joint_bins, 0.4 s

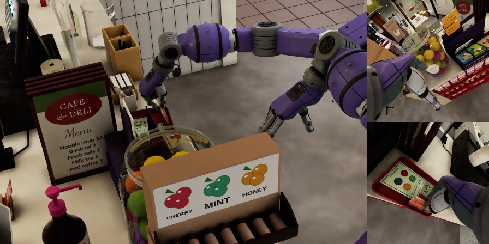R joints 95 60 -60 52 68 -70 -1, 557 -561 65, -28 -8 -96, 94 -22 -26, 0, tips 15 39 124, 17 56 126, 6 45 63, -10 43 56. L joints 141 28 -79 122 84 -100 93, 415 14 308, 0 0 -100, -100 0 0, 96, tips 15 12 123, 21 -106 124, 4 -106 125, -13 -107 122. Torso joints 427. Camera 918 932 1123, -22 -77 -59, -94 33 -7

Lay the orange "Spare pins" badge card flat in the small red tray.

128 128 128 127 128 128 127 30 128 118 128 127 138 128 128 127 132 128 128 131 128 128 128 128 128 128 128 255 128 128 128 128 128 128 128 128 128 128 128 128 128
